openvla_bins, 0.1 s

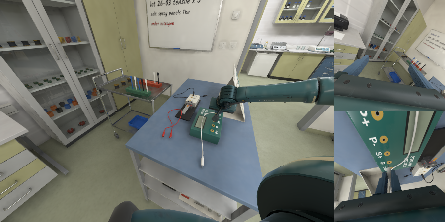R 286 2 618, 24 30 92, -92 -24 32, 11. L -530 168 182, -42 -48 77, 85 -50 15, 110. Base. Head -18 36. Camera 483, 0 -81 -59

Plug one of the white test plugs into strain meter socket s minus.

128 127 130 128 128 128 0 128 128 128 128 128 128 255 128 128 128 128 128
